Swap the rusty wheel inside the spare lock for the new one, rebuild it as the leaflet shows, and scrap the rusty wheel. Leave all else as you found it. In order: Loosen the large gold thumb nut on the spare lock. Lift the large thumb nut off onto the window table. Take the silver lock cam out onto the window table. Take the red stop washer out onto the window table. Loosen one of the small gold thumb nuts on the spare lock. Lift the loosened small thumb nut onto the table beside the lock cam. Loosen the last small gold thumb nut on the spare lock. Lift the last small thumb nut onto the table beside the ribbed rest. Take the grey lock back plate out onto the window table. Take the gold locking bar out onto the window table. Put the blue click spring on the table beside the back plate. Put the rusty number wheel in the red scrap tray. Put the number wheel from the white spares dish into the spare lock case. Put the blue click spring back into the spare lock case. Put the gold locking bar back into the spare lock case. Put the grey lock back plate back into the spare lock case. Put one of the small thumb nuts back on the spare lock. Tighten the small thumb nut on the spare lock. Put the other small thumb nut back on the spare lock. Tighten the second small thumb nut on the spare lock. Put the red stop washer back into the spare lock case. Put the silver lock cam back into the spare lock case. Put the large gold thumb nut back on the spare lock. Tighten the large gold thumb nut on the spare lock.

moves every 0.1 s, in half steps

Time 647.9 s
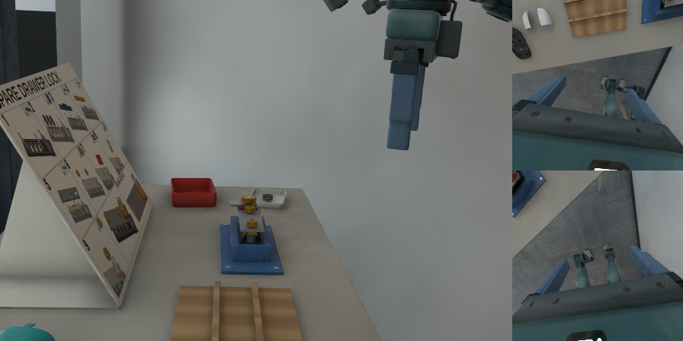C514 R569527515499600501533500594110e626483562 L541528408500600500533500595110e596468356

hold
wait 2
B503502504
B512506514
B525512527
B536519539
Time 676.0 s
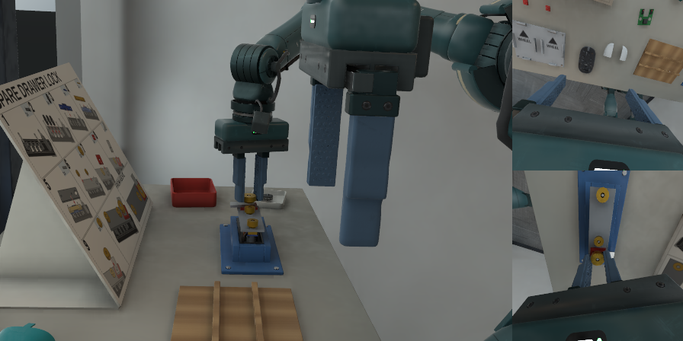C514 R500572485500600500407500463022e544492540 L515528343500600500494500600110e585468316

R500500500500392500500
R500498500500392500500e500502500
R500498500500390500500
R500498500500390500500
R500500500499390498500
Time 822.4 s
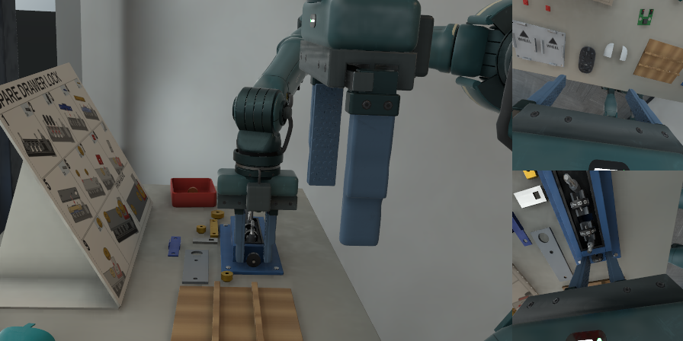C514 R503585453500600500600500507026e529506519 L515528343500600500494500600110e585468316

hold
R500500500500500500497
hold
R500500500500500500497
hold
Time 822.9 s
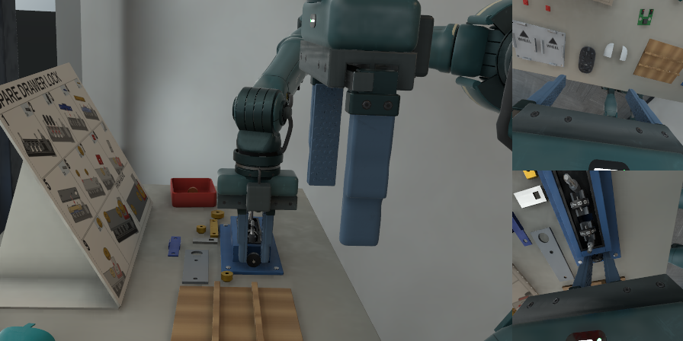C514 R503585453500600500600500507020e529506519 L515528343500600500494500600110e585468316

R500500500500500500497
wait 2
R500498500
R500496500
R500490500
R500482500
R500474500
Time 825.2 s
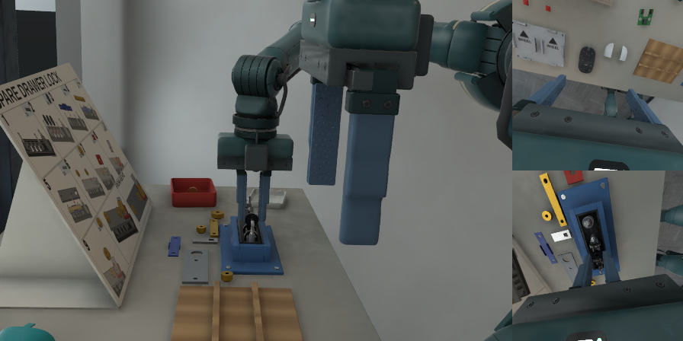C514 R502575470500600500600500507020e537501534 L515528343500600500494500600110e585468316

hold
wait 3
R499502498
R497504500500498500500
R498508501
R500510500
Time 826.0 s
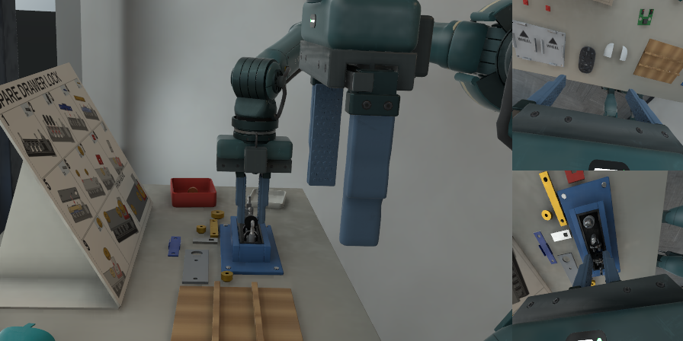C514 R501576470500600500600500508020e537502533 L515528343500600500494500600110e585468316

R500510500
R500510500
R500510500
R500510500
R500506500
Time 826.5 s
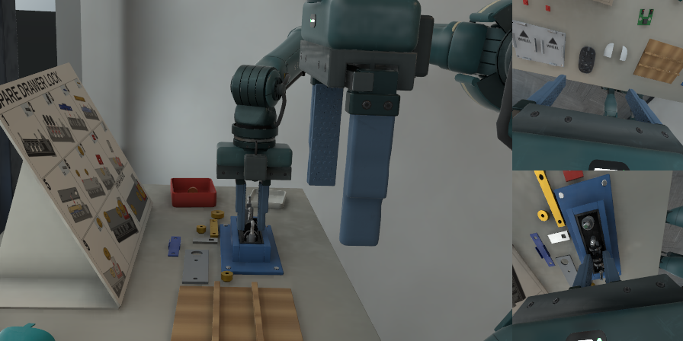C514 R501579470500600500600500508020e537503533 L515528343500600500494500600110e585468316

R500504500
R500504500
R500504500
R500504500
R500504500
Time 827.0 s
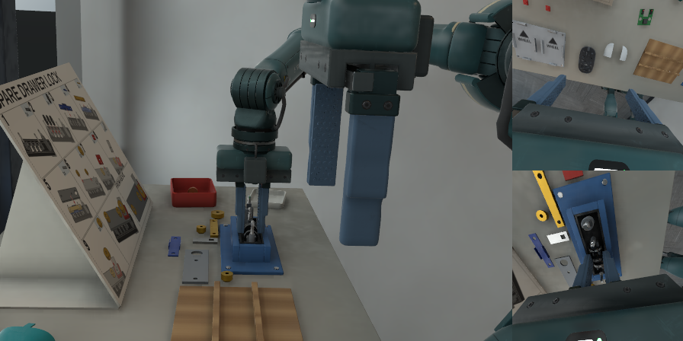C514 R501580470500600500600500508020e536504533 L515528343500600500494500600110e585468316

R500504500
R500504500
R500504500
hold
hold
R500500500500500500507
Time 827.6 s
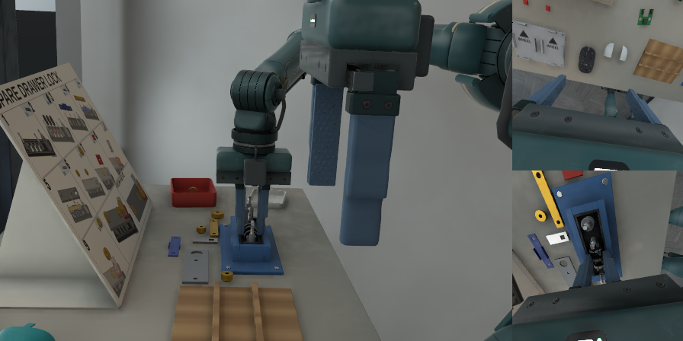C514 R501580470500600500600500508020e536504533 L515528343500600500494500600110e585468316

hold
hold
hold
hold
R500496500
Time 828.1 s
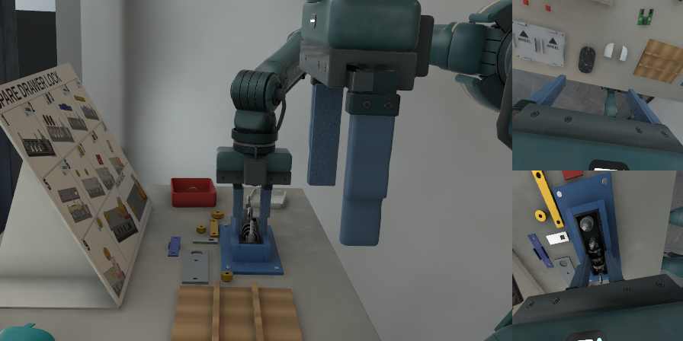C514 R501580470500600500600500508027e536504533 L515528343500600500494500600110e585468316

R500488500
R500480500
R500470500
R500462500
R490460500
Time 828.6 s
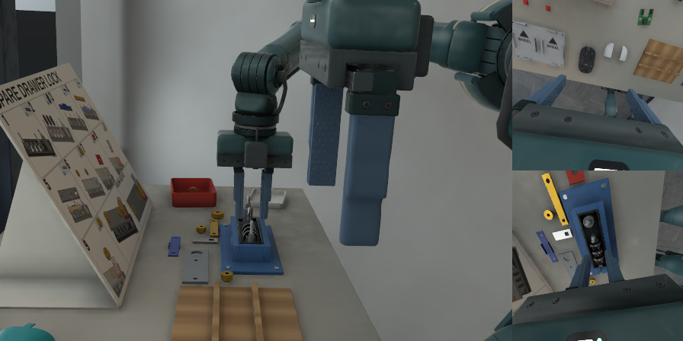C514 R501573470500600500600500508027e537501534 L515528343500600500494500600110e585468316

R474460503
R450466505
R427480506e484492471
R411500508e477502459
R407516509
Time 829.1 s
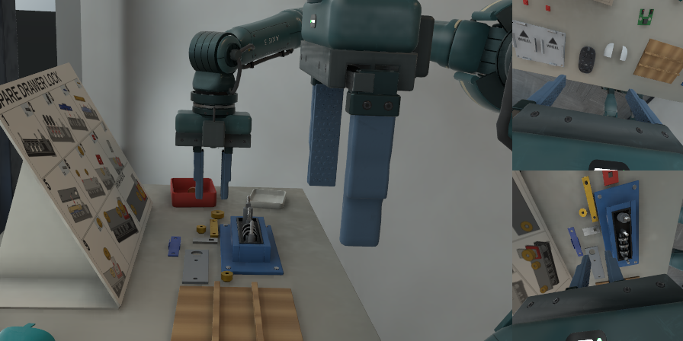C514 R483568472500600500600500507027e534499528 L515528343500600500494500600110e585468316

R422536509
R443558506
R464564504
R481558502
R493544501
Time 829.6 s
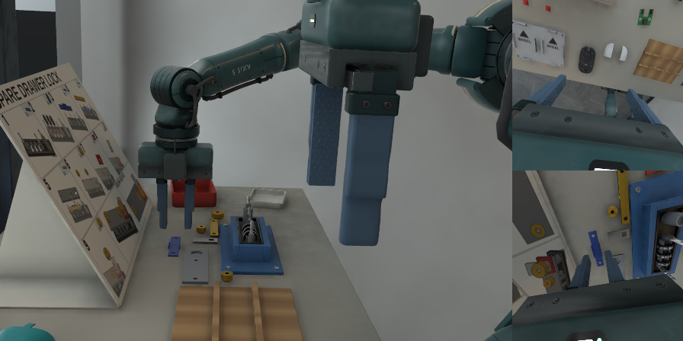C514 R472580473500600500600500508027e529508518 L515528343500600500494500600110e585468316

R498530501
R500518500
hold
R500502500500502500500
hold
